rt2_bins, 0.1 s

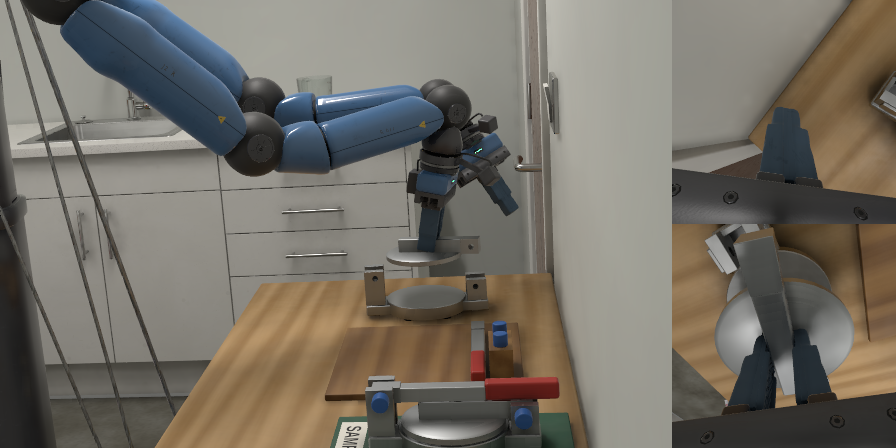R 604 -80 120, -18 8 -98, -38 -92 0, 20. L 761 7 145, 45 -36 -82, -89 -28 -36, 0. Base. Camera 324 -1852 584, 7 97 -23, 99 -9 -7

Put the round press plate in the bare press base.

0 128 129 126 127 130 142 255 128 128 128 128 128 128 255 128 128 128
